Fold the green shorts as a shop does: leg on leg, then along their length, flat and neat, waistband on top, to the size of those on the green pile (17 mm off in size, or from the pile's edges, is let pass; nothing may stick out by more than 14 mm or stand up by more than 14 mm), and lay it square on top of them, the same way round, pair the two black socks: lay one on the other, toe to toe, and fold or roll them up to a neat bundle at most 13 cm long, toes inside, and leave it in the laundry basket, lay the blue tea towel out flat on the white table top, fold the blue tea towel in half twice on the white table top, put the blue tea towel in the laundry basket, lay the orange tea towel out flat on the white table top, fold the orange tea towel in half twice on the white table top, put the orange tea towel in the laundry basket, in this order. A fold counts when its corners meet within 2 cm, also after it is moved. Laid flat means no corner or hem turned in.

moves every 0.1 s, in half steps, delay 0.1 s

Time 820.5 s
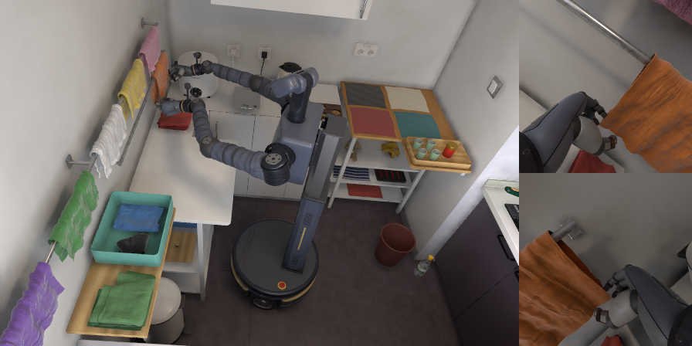C547 R399796695434534434429500571022t515521624i515572625m506544574r490540566l479539560e519780674 L398795643444534576581500559022t515479625i515428626m506457574r490460566l479461560e468779546

hold
hold
hold
hold
hold
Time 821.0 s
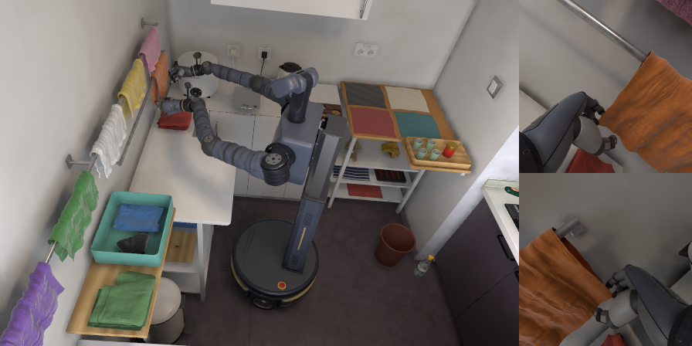C547 R399796693434534433429500571022t515521624i515572625m506544574r490540566l479539560e520780675 L398795645444534576581500559022t515479625i515428626m506457574r490460566l479461560e469778548

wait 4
R501498498t500505500i500495500 Lt500495500i500506500
R501498496500502500500 L500498500499502502500
Rt500505500i500495500 Lt500495500i500506500
Rt500504500i500495500 Lt500495500i500506500
Rt500504500i500495500 L502500501t500495500i500506500
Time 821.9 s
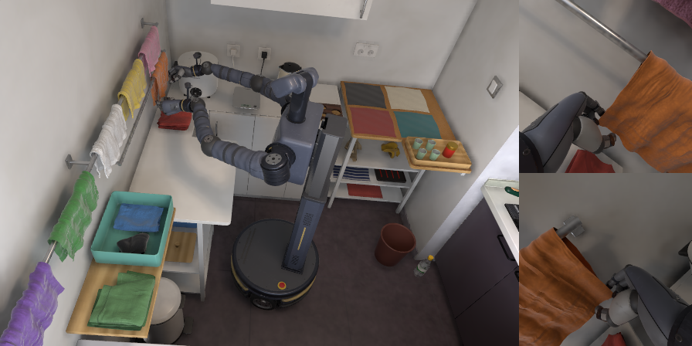C547 R399796693433534434430500571015t515526624i516567626m506544574r490540566l479539560e521780675 L398795645445534576581501559015t515475625i515433626m506457574r490460566l479461560e469778548

Rt500504500i500495500 Lt500495500i500507500
Rt500504500i500494500 Lt500495500i501507500
Rt500504500i500494500 Lt500495500i501507500
Rt500504500i501494500 Lt500495500i501507500
Rt500504500i501494500 Lt500495500i501507499
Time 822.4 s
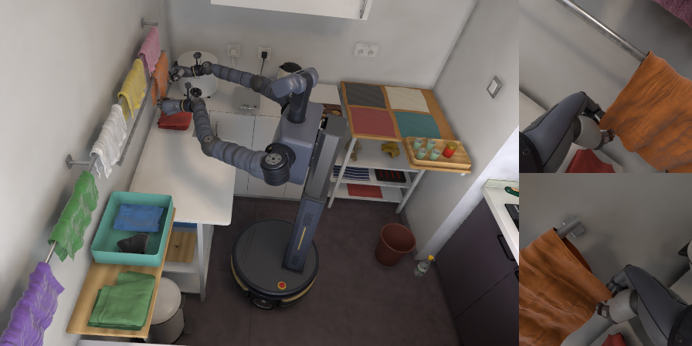C547 R399796693433534434430500571005t515532624i516559626m506544574r490540566l479539560e521780675 L398795645445534576581501558002t515467625i516443626m506457574r490460566l479461560e469778548

Rt500504500i501494500 Lt500495500i501507499
Rt500504500i501494499 Lt500495500i501506499
Rt500504500i501494498 Lt500494500
Rt499505500i500495498 Lt500492500
Ri500496499 Lt500494499i500502500
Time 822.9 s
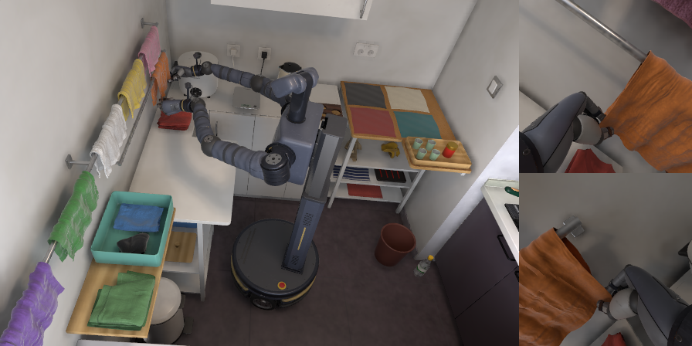C547 R399796693433534434430500571000t515536625i517552626m506544574r490540566l479539560e521780675 L398795645445534576581501558000t515463626i517448626m506457574r490460566l479461560e469778548

Rt500507499 Lt501487495i501511496m500500498r500499499l500500499
Rt501510497i502492497m500500499r500500499l500500499 Lt502480491i503520492m500500497r500500497l500500497
Rt502519493i503483493m500500497r500500497l501500497 Lt503474489i505524490m500500497l501500497
Rt502526489i504476489 Lt503474489m500500497r500500497
Rt502525490m500500497r500500497l501501497 Lm500500497r500500497l501499498
